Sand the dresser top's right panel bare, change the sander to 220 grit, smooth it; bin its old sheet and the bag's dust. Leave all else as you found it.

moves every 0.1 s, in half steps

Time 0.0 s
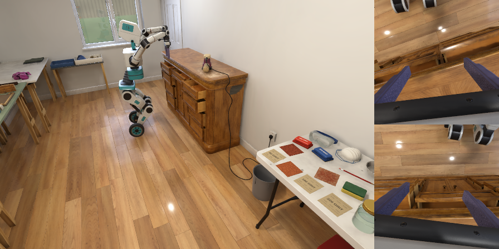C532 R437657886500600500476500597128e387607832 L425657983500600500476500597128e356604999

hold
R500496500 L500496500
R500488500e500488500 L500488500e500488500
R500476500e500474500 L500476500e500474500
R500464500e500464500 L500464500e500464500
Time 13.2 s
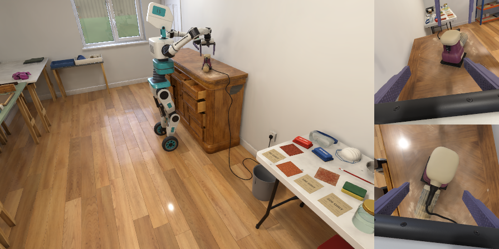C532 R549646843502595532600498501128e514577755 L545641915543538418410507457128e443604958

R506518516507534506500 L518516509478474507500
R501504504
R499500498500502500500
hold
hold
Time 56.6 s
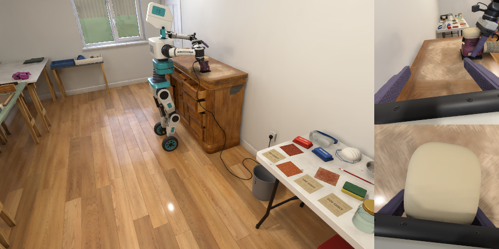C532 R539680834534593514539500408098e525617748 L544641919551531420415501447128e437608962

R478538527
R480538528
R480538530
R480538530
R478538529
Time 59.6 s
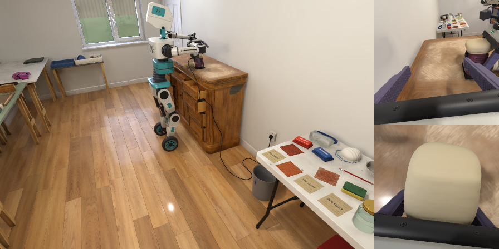C532 R528680867533593515540500408098e530618786 L543641919551531420415501447128e437608962

R542538505
R544538505
R544538505
R540538506
R537540508
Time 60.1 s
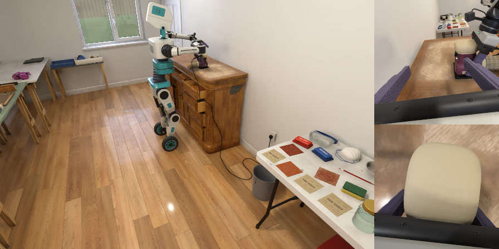C532 R538680870533593515540500408098e531618786 L543641919551531420415501447128e437608962

R537540510
R537540510
R537540510
R534542511
R534542511
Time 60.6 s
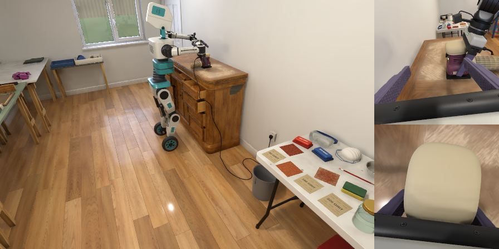C532 R547680874533593515540500408098e530618789 L543641919551531420415501447128e437608962

R536542512
R537542510
R537542510
R537544510
R535544509
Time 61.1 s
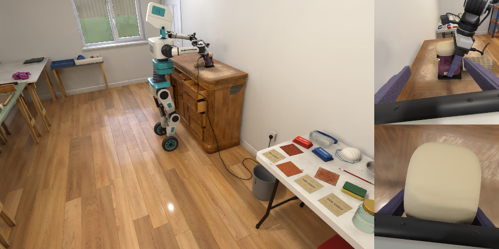C532 R556680878533593515539500408098e530619793 L543641919551531420415501447128e437608962

R533544509
R535544507
R535544507
R535546509
R535546509
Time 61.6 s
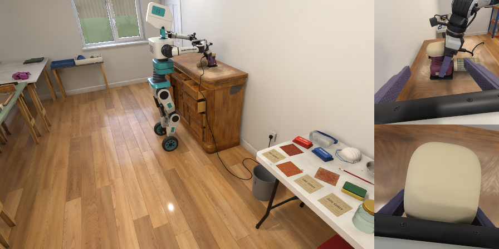C532 R564680882533593515540500408098e528619798 L543641919551531420415501447128e437608962

R537546510
R538546512
R538546514
R537548516
R537548516
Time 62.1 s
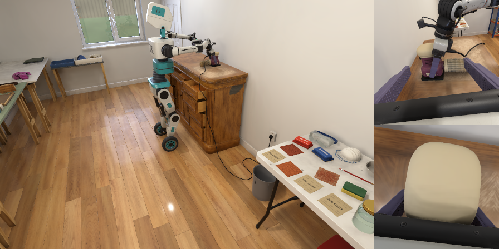C532 R574680887533593515539500408098e526619806 L543641919551531420415501447128e437608962

R537548518
R532548512
R521548506
R514548502
R511548499
